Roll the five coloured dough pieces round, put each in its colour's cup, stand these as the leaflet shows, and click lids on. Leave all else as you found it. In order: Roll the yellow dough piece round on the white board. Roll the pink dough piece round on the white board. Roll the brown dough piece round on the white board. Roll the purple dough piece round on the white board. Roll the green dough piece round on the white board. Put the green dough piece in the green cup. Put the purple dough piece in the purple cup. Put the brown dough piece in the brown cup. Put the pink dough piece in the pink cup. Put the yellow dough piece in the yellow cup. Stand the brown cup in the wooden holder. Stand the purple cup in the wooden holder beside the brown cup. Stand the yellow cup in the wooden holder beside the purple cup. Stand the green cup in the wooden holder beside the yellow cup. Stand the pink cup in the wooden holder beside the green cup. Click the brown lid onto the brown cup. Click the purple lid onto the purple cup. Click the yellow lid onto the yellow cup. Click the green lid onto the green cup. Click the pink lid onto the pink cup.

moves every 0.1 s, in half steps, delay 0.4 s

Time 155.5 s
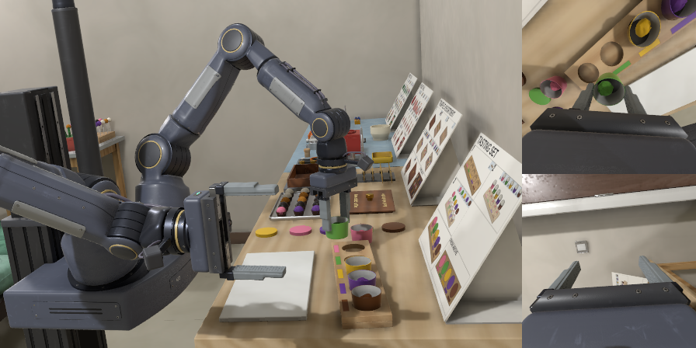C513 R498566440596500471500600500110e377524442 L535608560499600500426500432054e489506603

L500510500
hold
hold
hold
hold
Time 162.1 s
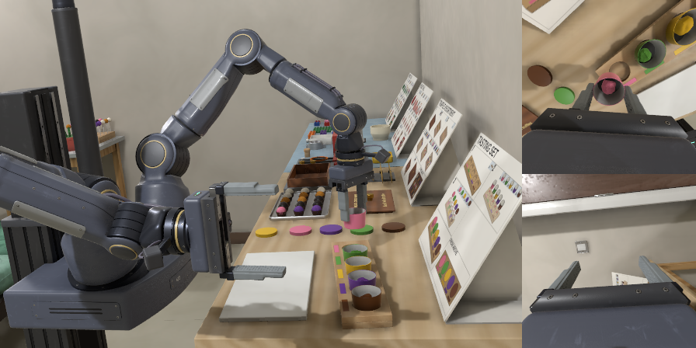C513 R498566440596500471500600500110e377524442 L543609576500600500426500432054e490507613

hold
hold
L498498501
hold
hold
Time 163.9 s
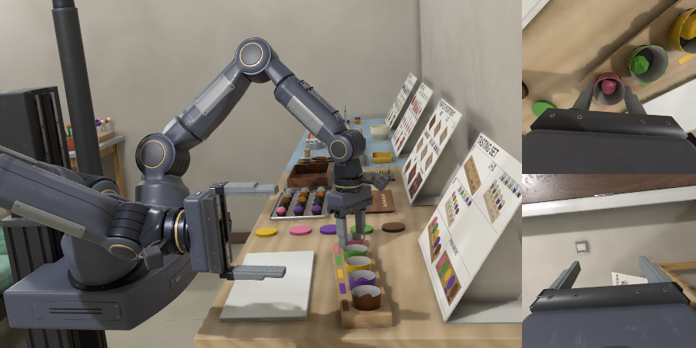C513 R498566440596500471500600500110e377524442 L541622572500600500426500432054e495512609

hold
hold
hold
L499486502
L499464502
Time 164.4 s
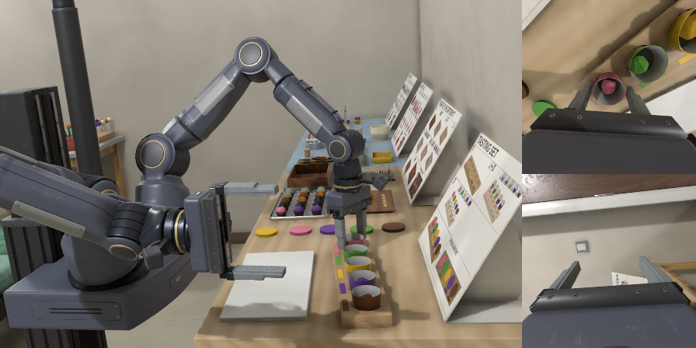C513 R498566440596500471500600500110e377524442 L541622572500600500427500432077e495512609

L512454518
L534460544
L550474567
L556488575
L559498580
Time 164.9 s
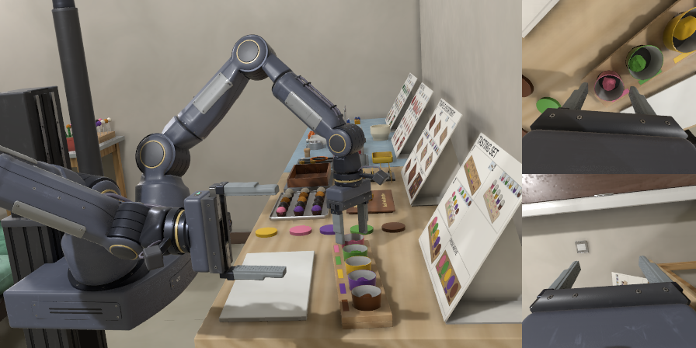C513 R498566440596500471500600500110e377524442 L542616573501600500426501432076e492510611

L561500581
L559500580500500500500
L558500578
L556506575
L549514565
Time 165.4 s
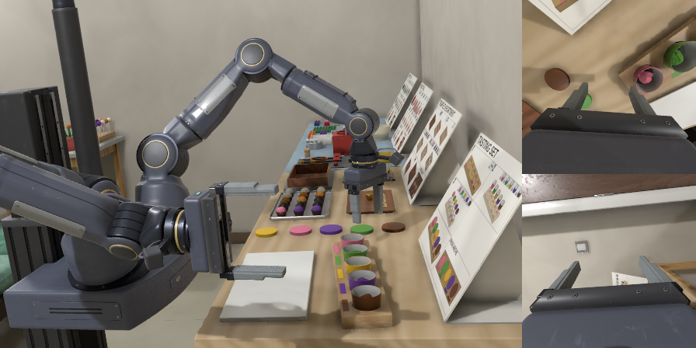C513 R498566440596500471500600500110e377524442 L559613595500600500426500432076e495514619

L541522555
L530530541
L518534526
L509532513
L504522507
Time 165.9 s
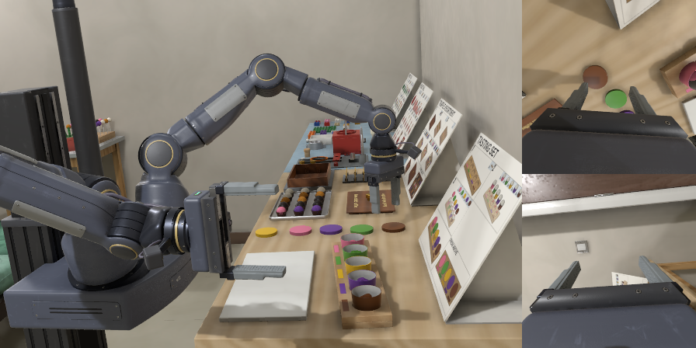C513 R498566440596500471500600500110e377524442 L572616611500600500426500432076e502525625

L499510502
hold
hold
hold
hold
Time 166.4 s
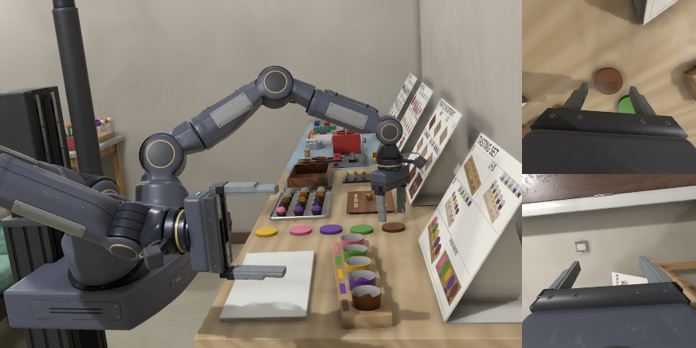C513 R498566440596500471500600500110e377524442 L575623615500600500426500432076e504531626

L500512500
L502526501
L501530502
L499524502
L500518500
L498514499
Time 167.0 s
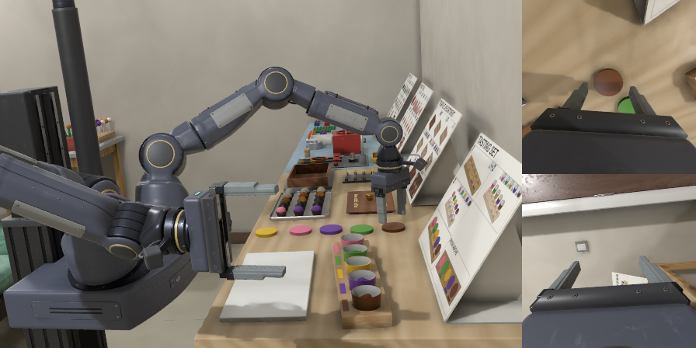C513 R498566440596500471500600500110e377524442 L575626615500600500426500432076e505533625

hold
hold
hold
L499498502500500500475
hold
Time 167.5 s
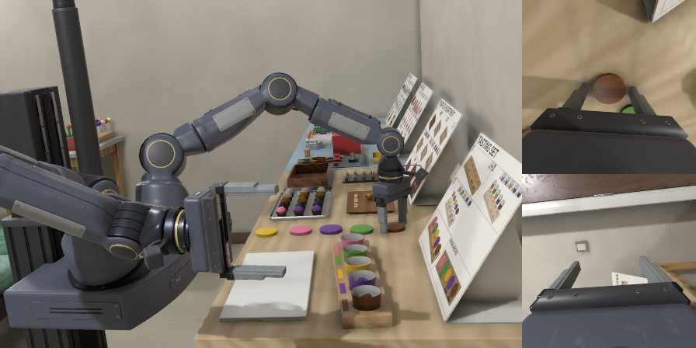C513 R498566440596500471500600500110e377524442 L575631615500600500426500432076e506535625

hold
L498500499
hold
hold
L498486499
L498460499
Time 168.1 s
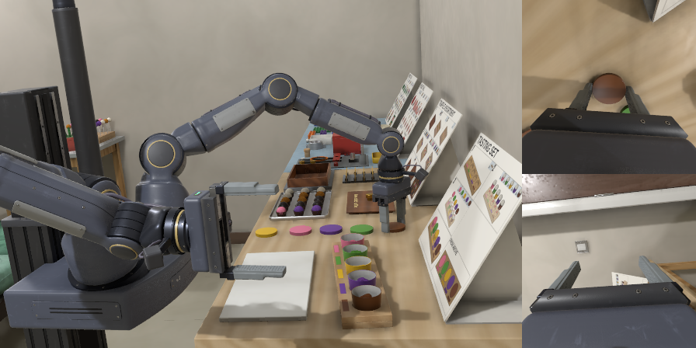C513 R498566440596500471500600500110e377524442 L575631615500600500426500432061e507536625

L494434490
L488420474
L480420453
L473434431
L469454415
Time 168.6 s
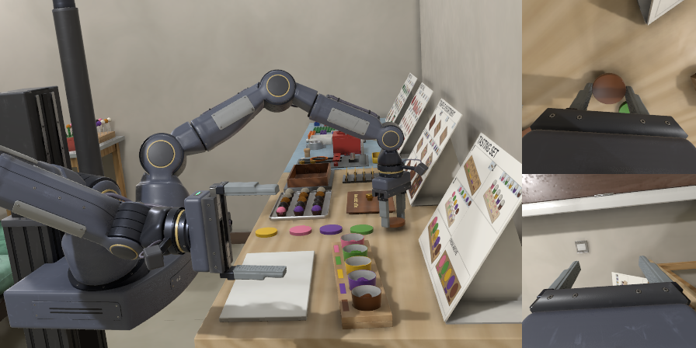C513 R499566440596500471500600500110e377524442 L575623614500600500426500432060e505531625

L467472406
L466484404
L464494403
L463496401e498492462
L464498403
